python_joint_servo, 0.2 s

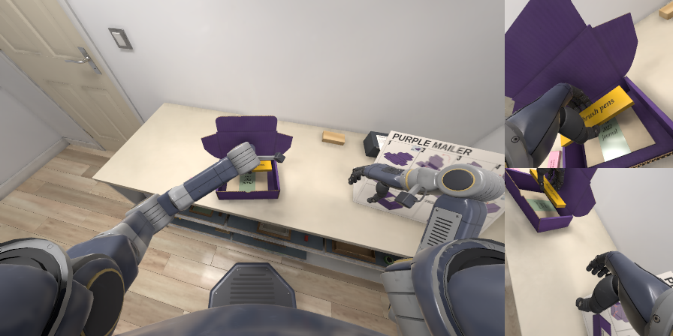R joints 91 33 -53 115 60 -101 -31, 371 -358 164, 0 0 -100, 91 42 0, 60, tips 15 10 125, 21 85 126, 4 84 125, -12 85 122, -27 87 110. L joints 14 44 -68 97 6 -91 59, 508 10 117, 7 0 -100, -100 -3 -7, 39, tips 16 -19 124, 20 -73 126, 4 -73 125, -12 -73 122, -27 -69 109. Torso joints 600. Base. Head 0 54. Camera 106 -1 651, 59 0 -81, 0 -100 0
right.servo_j([1.582, 0.583, -0.927, 2.015, 1.047, -1.757, -0.548])
right.gripper.move(0.060)
right.move_thumb(0.015, 0.010, 0.125)
right.move_index(0.021, 0.085, 0.126)
right.move_middle(0.004, 0.084, 0.125)
right.move_ring(-0.012, 0.085, 0.122)
right.move_little(-0.027, 0.087, 0.110)
left.servo_j([0.252, 0.770, -1.194, 1.697, 0.111, -1.583, 1.035])
left.gripper.move(0.039)
left.move_thumb(0.016, -0.019, 0.124)
left.move_index(0.020, -0.073, 0.126)
left.move_middle(0.004, -0.073, 0.125)
left.move_ring(-0.012, -0.073, 0.122)
left.move_little(-0.027, -0.069, 0.109)
torso.move(0.600)
base.move(0.000, 0.000, 0.000)
head.move(0.000, 0.941)

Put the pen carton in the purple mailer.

right.move_thumb(0.015, 0.009, 0.125)
right.move_middle(0.004, 0.085, 0.125)
right.move_ring(-0.012, 0.086, 0.122)
right.move_little(-0.027, 0.086, 0.110)
left.servo_j([0.253, 0.770, -1.194, 1.698, 0.112, -1.583, 1.034])
left.gripper.move(0.024)
left.move_thumb(0.016, -0.041, 0.119)
left.move_index(0.021, -0.060, 0.122)
left.move_middle(0.004, -0.066, 0.123)
left.move_ring(-0.012, -0.071, 0.121)
head.move(0.001, 0.939)
